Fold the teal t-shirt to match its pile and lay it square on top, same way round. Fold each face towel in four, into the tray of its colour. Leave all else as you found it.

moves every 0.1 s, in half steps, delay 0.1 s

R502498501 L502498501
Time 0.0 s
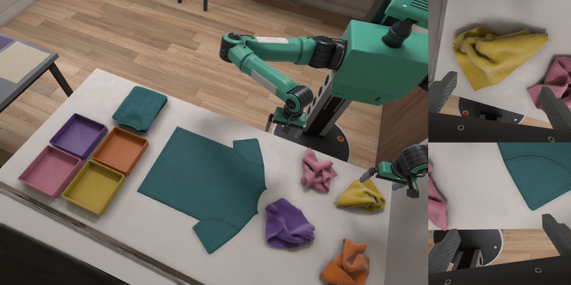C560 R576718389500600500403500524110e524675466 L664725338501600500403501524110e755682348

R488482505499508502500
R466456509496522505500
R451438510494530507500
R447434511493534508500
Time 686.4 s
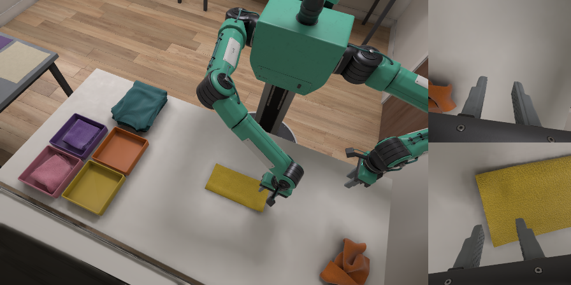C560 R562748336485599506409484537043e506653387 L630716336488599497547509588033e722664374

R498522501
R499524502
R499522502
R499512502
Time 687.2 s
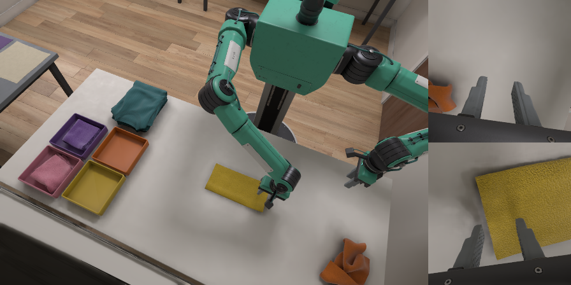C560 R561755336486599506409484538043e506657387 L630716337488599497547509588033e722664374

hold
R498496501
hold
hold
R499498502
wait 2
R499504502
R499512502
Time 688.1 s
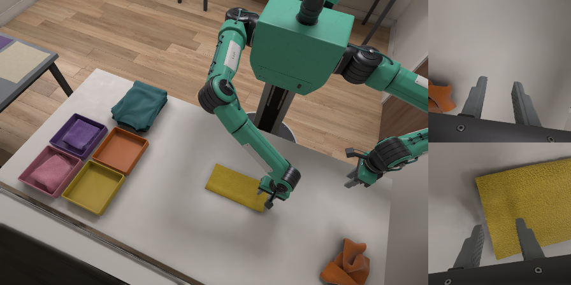C560 R561755336486599506409484538043e506657387 L630716337488599497547509588033e722664374

R499516504
R499514504
R499512502
R499512502
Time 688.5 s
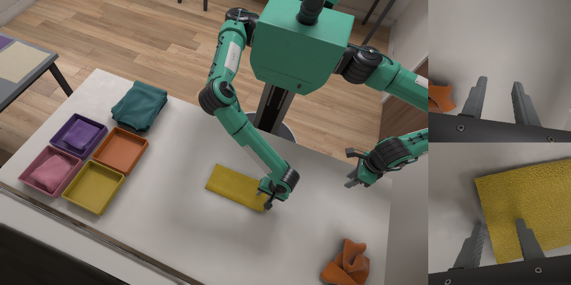C560 R561759336486599506409484538043e507659386 L630716337488599497547509588033e722664374

R499508502
hold
hold
R497500503
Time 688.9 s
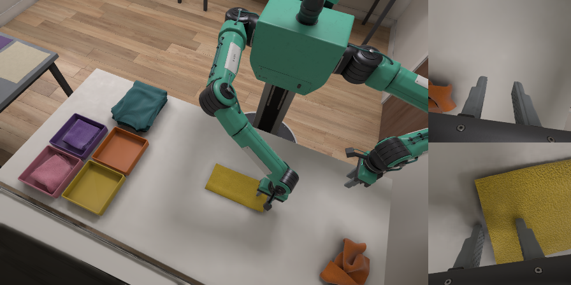C560 R561760336486599506409484538043e507660386 L630716337488599496547509588033e722664374

R494500505500500500495
R490500505
R489500507
R490498505500500500495
R490498505
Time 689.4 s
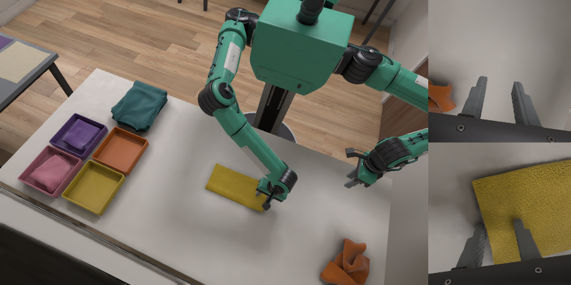C560 R560760337486599506409485537033e505660387 L630716337488599497547509588033e722664374

R490498505500500500495
R492498506
R493498504500500500495
R493498504
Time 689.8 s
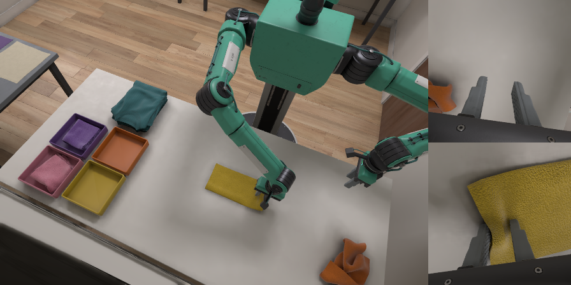C560 R558759337486599506409484537023e504659387 L630716337488599497547509588033e722664374

R494498505500500500495
hold
R499500502498500499497
R499500502498500499495
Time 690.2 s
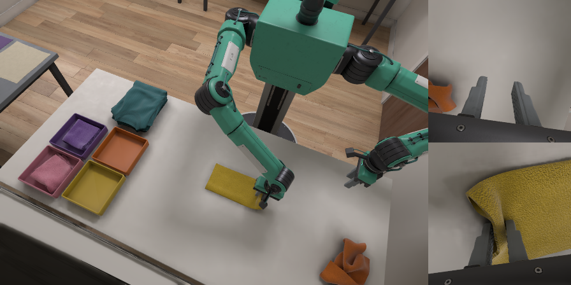C560 R557759338486599506409484537015e503659387 L630716337488599497547509588033e722664374

R499498502500500500495
R499498502500500500496
R499500502500500500497
hold
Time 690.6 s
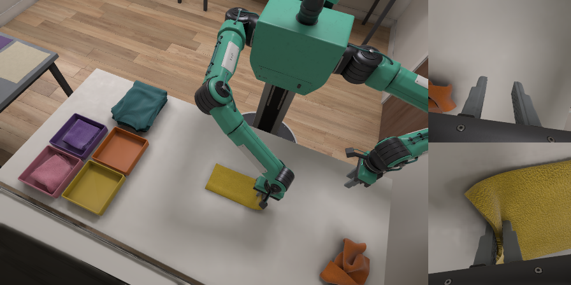C560 R557759337486599506409484537008e503659387 L630716337488599497547509588033e722664374

R499500502500500500497
hold
hold
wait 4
R499490504499500502500
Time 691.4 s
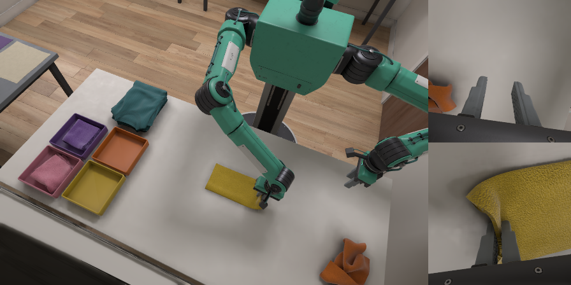C560 R557759337485599506409484537006e504659387 L630716337488599497547509588033e722664374

R499478504501500504500
R499472504502500507500
R497472503504500507500
R497474503504500507500
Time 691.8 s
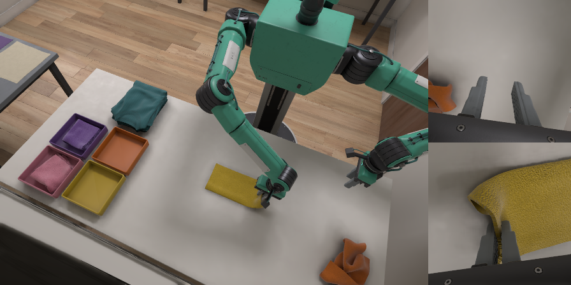C560 R557755338481598508409480537006e505656387 L630716337488599497547509588033e722664374

R497472503504500507500
R493470504e508478500
R488468507e497474503
R485468510499500502500e488476507
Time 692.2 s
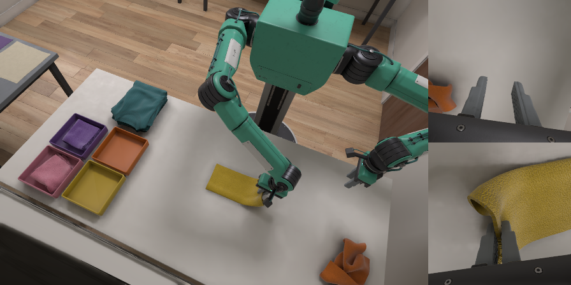C560 R556749338478597509410476536006e506651387 L630716336488599497547509588033e722664374

R483466508
R483466508
R483468508
R480472511499502496500
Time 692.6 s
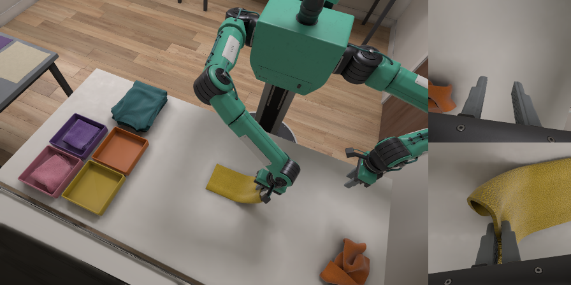C560 R553743339478597509410476537006e502646389 L630716337488599497547509588033e722664374

R478476510498502493500
R476480512497500491500
R478480512495500488500
R478480512495502488500
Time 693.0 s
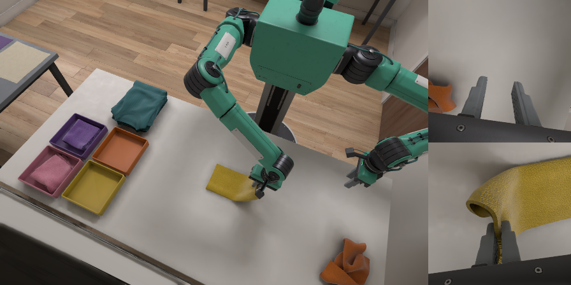C560 R547738342486599506409485538006e493643393 L630716337488599497547509588033e722664374

R478480510495502490500
R478480512497500491500
R476480512495500488500
R471486514494500486500
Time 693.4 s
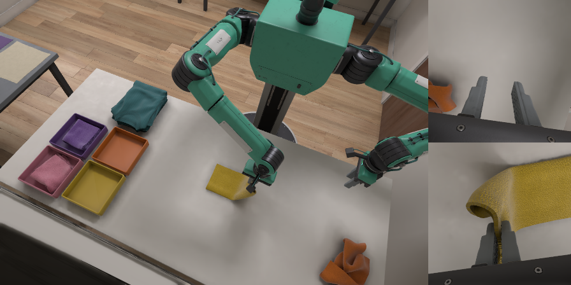C560 R543734343494600503408493539006e483641398 L630716337488599497547509588033e723664374

R468492516492500483500
R466494517493500481500
R464494516493500481500
R464494516493500481500e442510539
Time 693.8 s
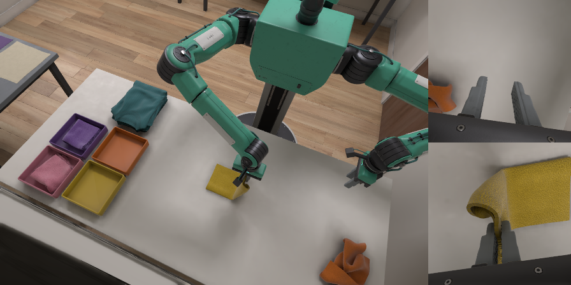C560 R536733346505600498408505539006e470641405 L630716337488599497547509588033e723664374

R466496517493500481500e444510542
R466502517493502481500
R468510516491502481500
R466514515491502481500
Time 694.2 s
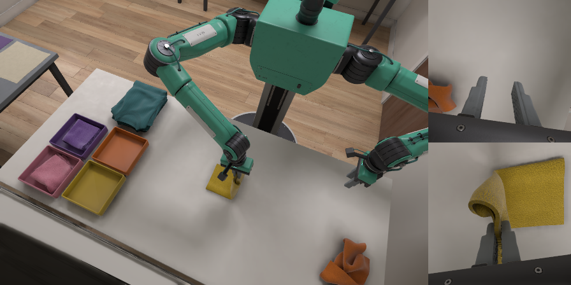C560 R529734349518598492410519539006e459644415 L630716337488599497547509588033e723664374

R468516516493502481500
R468516516492502483500
R471514514492502483500
R480508511
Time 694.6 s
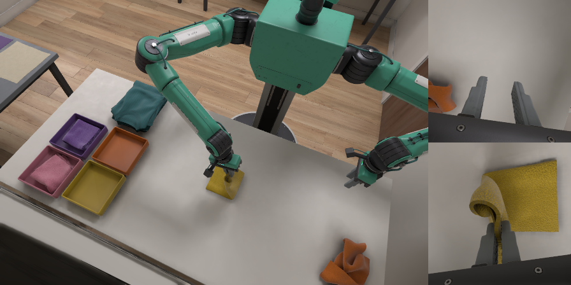C560 R522737352531594487414533539006e449651424 L630716337488599497547509588033e723664374

R492502506497500495500
hold
hold
hold
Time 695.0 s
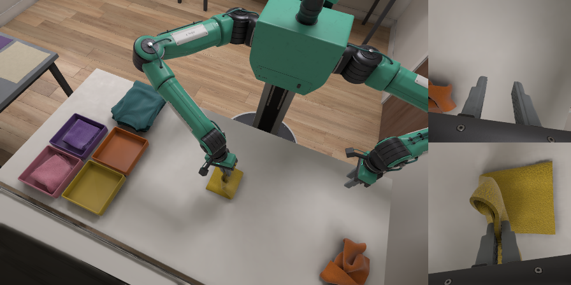C560 R522738352531594486414534538006e448652426 L630716337488599497547509588033e723664374

hold
hold
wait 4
R493506504497500495500
R487514509495500490500
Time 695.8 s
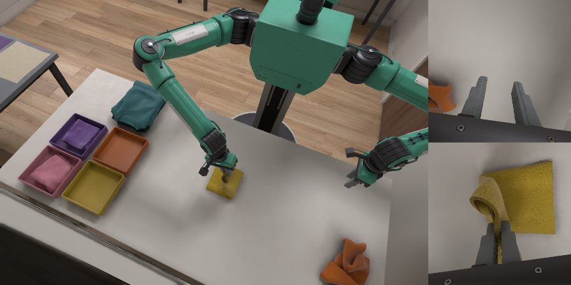C560 R522738352532594486414535538006e447653426 L630716337488599497547509588033e723664374

R482520511495500488500
R483518509495500488500
R485518510495500488500
R485518508493500488500
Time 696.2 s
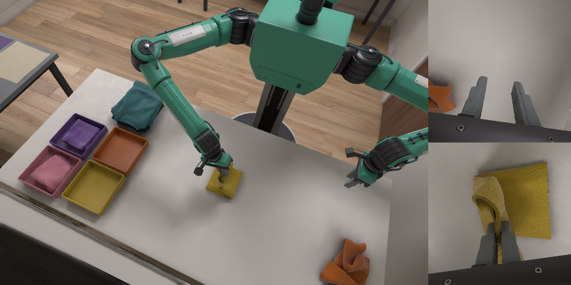C560 R519742354539591483417542537006e443658432 L630716337488599497547509588033e723664374

R485520510493500488500
R485520510495500488500
R487516509497500491500e492518514
R492514506496500493500e495512509
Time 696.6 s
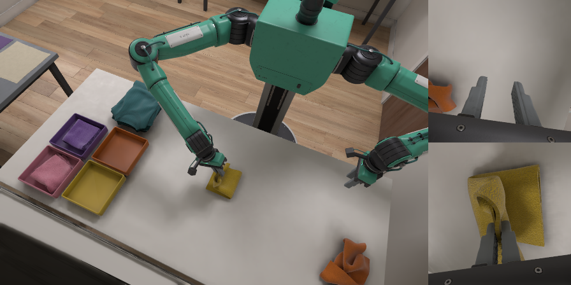C560 R515747355546586480421551535006e440664437 L630716337488599496547509588033e723664374

R495514503495500494500e495516509
R494516505497500495500e495524509 Le497494495
R493514504498500493500
R492514506498500493500
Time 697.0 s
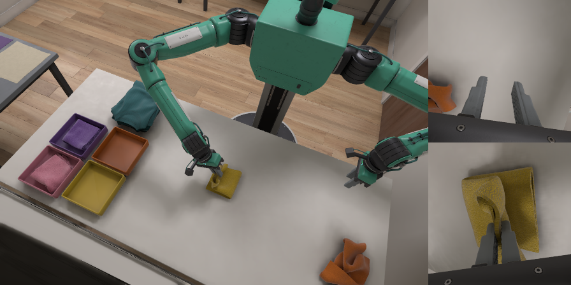C560 R514749356549584478423554534006e439667439 L630716337488599497547509588033e723664374

R494514505495500494500
R496514505495500494500
R497508503
hold
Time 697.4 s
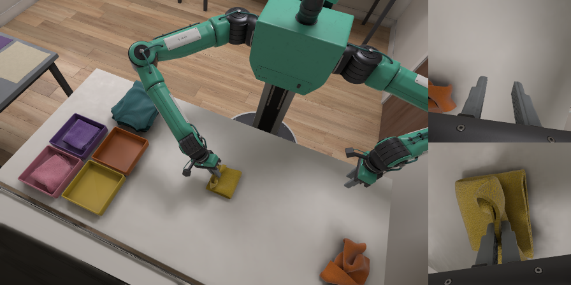C560 R513753356552582477425557533006e438671441 L630716337488599496547509588033e723664374

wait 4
R501498502
hold
hold
hold
R501500502500500500514
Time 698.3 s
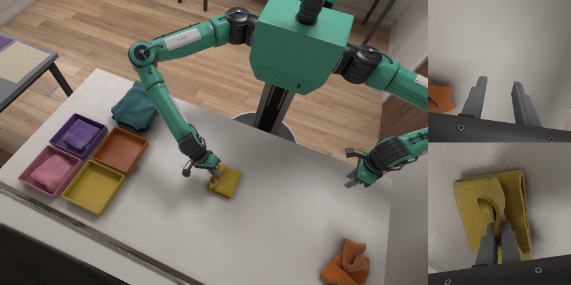C560 R513753356552582477425557533006e438671441 L630716337488599497547509588033e723664374

hold
R497500503
R493498504
R488498507
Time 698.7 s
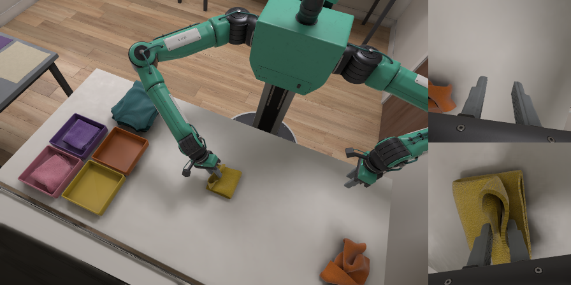C560 R512753356552582477425557533020e438671441 L630716337488599497547509588033e723664374

R485498508
R485496510
R483496509
R483496509
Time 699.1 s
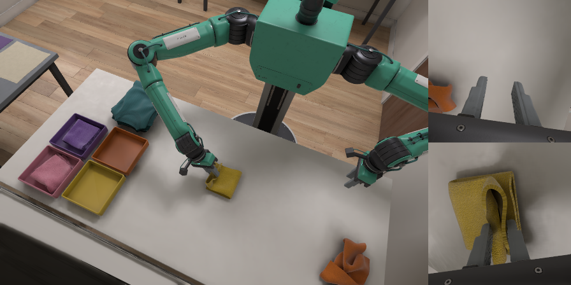C560 R509753358552582477425557533020e436671444 L630716337488599496547509588033e723664374

R483496509
R480492511501500502500
R478488512503500505500
R478484512503500505500
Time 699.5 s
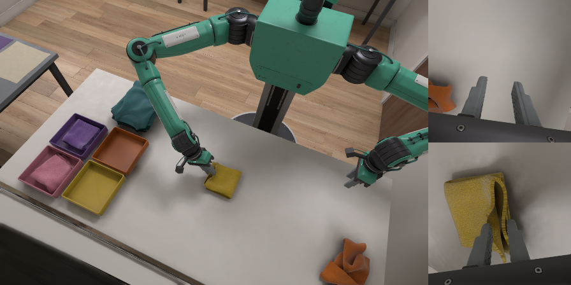C560 R505751360551583477424556533020e435670447 L630716337488599496547509588033e723664374

R480484513504502507507
R490480512505512510500e501466498 Le497500495
R503476511509522513507e503454488 Le497500495
R511474512511526514500e508450481
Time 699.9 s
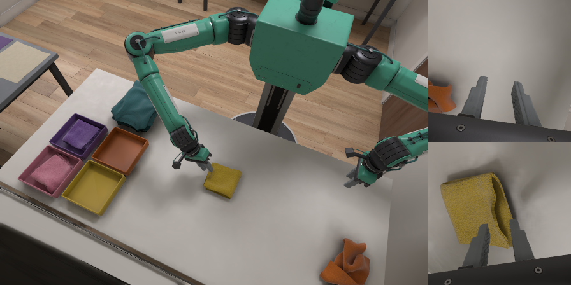C560 R503747362543587477424549542034e435663448 L630716337488599497547509588033e723664374

R511474512511528514507
R511474512511528514500
R511476514511530514508
R511474514511530514500
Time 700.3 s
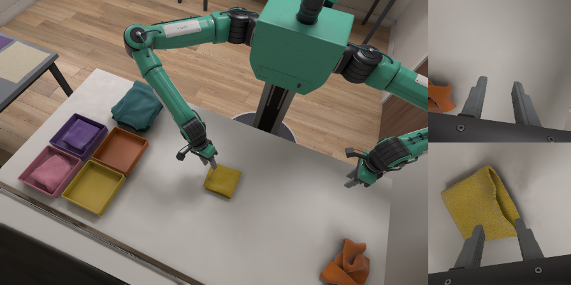C560 R505743364530593477430538561049e437654444 L630716337488599497547509588033e723664374

R511474514511528514507
R512472514511528514500
R511476514511526512500
R505484510506516508500
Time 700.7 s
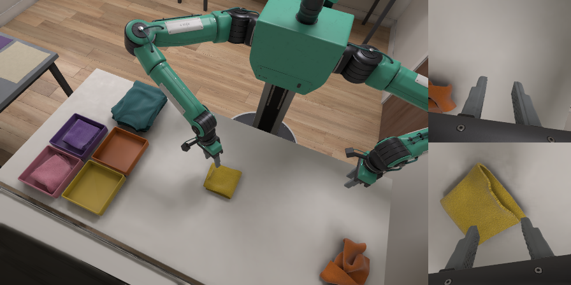C560 R508737367515597480442525578056e440647440 L630716337488599497547509588033e723663374

hold
R499498502500502500500
hold
hold
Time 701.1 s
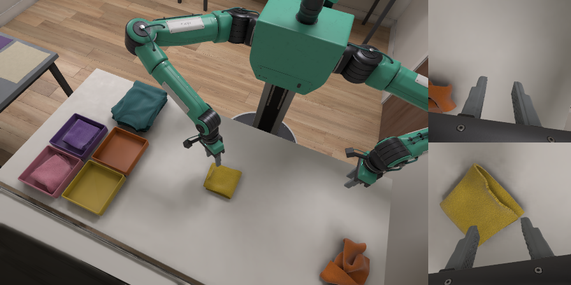C560 R508737367514597480443525579056e440646439 L630716337488599496547509588033e723663374

R507512506502508501500e508496488
R510526509506518502503
R512530510505524504500
R510530509505524504500
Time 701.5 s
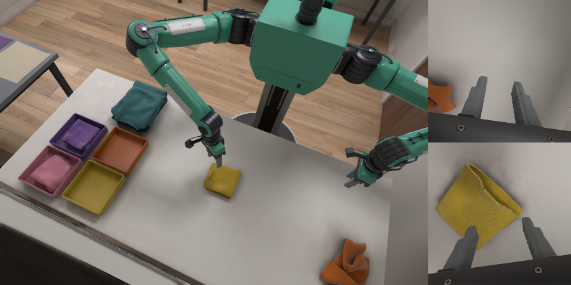C560 R510741368511598481452521585059e443646435 L630716337488599496547509588033e723664374

R509532511505524504500
R510530509505522504500
R507524506
R503520503500504500500
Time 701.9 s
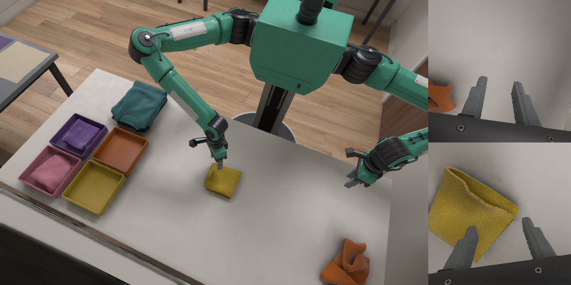C560 R512748369506599484464517592059e445649430 L630716337488599497547509588033e723664374

R499518502
R497518503
R499518504
R499516502
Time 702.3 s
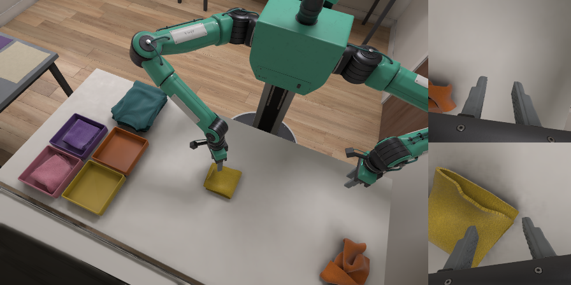C560 R512752369506598484464518592059e445651429 L630716337488599496547509588033e723664374

R500510500500500500500
hold
hold
R499498504
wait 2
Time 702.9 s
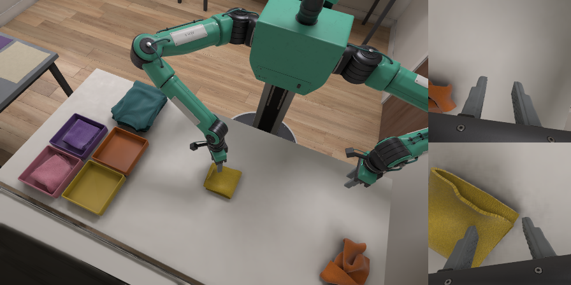C560 R512753369506598484464517592059e445652429 L630716337488599497547509588033e723664374

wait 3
R497506503
R497512503
R499516504
R501516502
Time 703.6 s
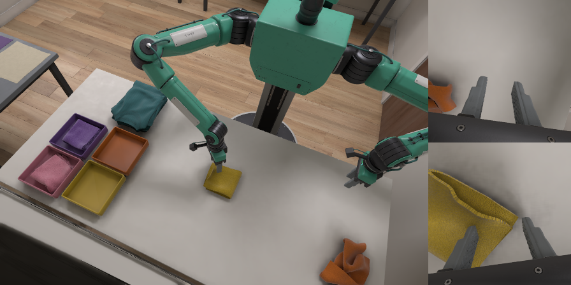C560 R511755369506598484464517592059e445654429 L630716337488599497547509588033e723664374

R499516502
R499514502e507504490
R499508502e504498493
Re501502498
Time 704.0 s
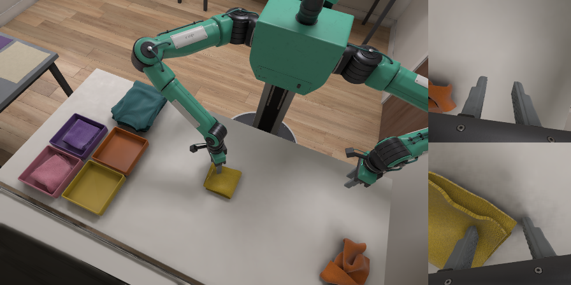C560 R511758369506598484464518592059e446654427 L630716337488599496547509588033e723664374

hold
hold
hold
R504500501
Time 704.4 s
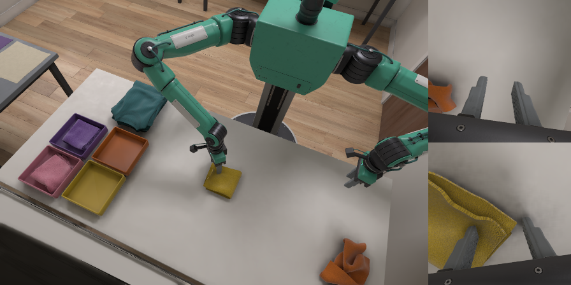C560 R511758369507598483464518592059e446655428 L630716337488599497547509588033e723664374

R506500500
R509500498
R509500498
R509500498
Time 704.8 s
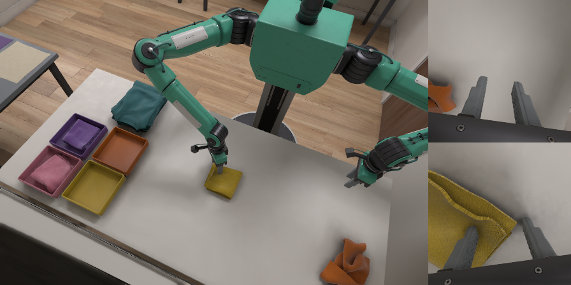C560 R513758369506598484464518592059e447655426 L630716337488599496547509588033e723664374

R507500498
R507500498
R508500500
hold
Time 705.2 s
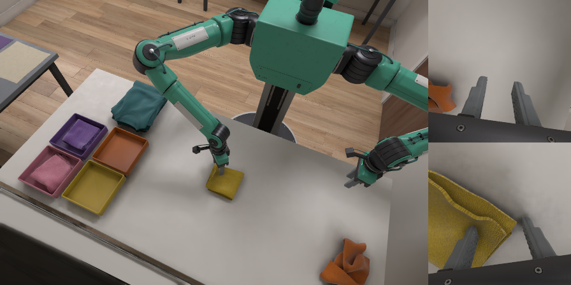C560 R515758368506598484464518592059e447655425 L630716337488599496547509588033e723664374

hold
R499500502
hold
R499498502
R499490502
R501482502500502500500
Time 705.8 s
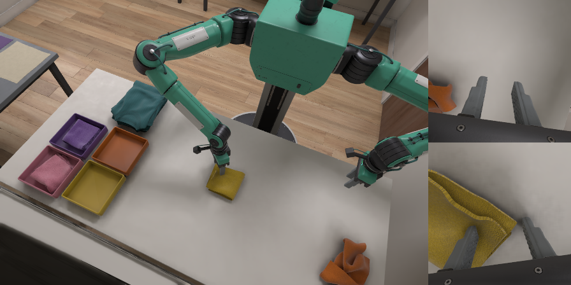C560 R515757368506598484464518592059e448655425 L630716337488599497547509588033e723664374

R504484501500508500500
R509492498500514500500
R511496497500518500500
R511498499500518500500
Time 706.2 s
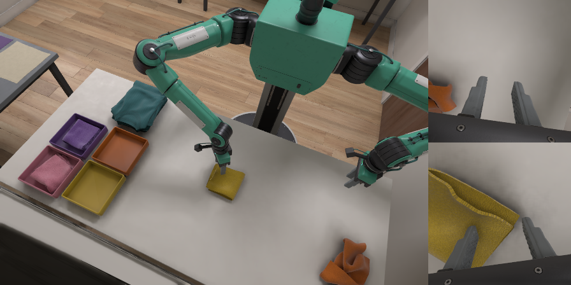C560 R516755367505598483473517595059e448655424 L630716337488599497547509588033e723664374

R506504500500512500500
R502512501
R498518501
R497516503e504508495
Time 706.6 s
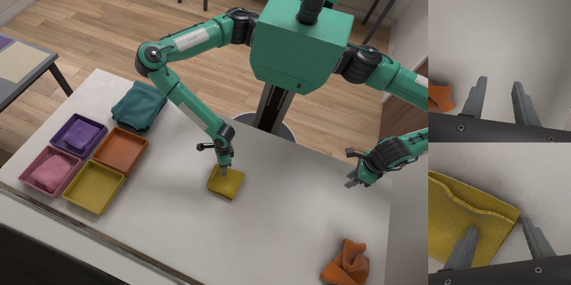C560 R517758367504599483478517596059e449656423 L630716337488599496547509588033e723664374

R499508504e506504493
R499504502e504500495
hold
hold
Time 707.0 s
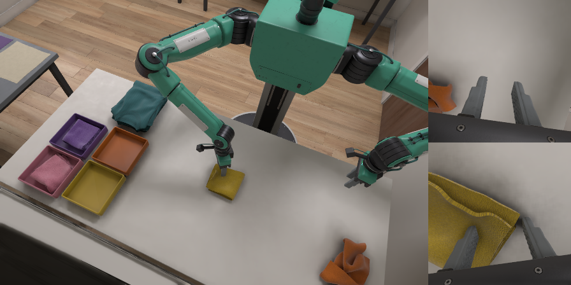C560 R517759367504598483478518596059e450656422 L630716337488599496547509588033e723663374

R500504500494500498500
R501502498490500497495
R501504496488500497500
R502504494490500497495
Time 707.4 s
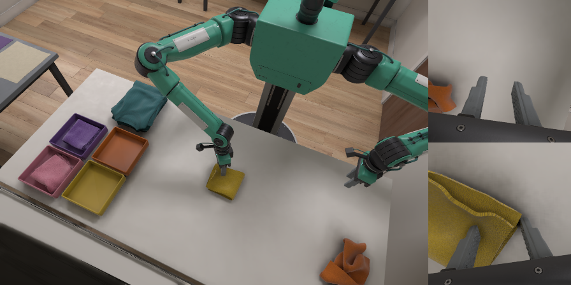C560 R517758367505597478478523595055e448657424 L630716337488599496547509588033e723664374

R503506490490500497500
R503506490488500498495
R502506486484500497500
R502506488483500495495
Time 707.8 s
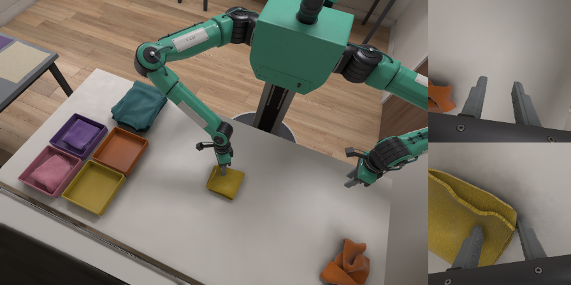C560 R518758365507595470478531592040e447658425 L630716337488599496547509588033e722664374

R502508486481502494500
R503508488481500494495
R503508484484500497500
R503506484488500498495
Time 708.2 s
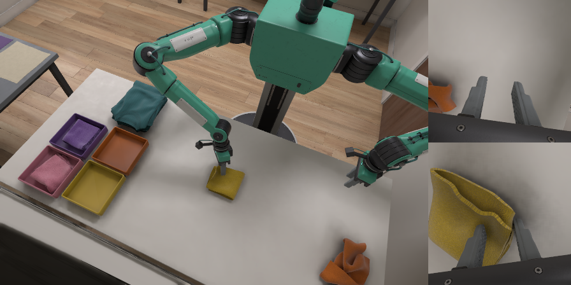C560 R518758364509592462479539590037e445661428 L630716337488599496547509588033e722664374

R503506482
R504504487494500498495
hold
R501502496498502499495
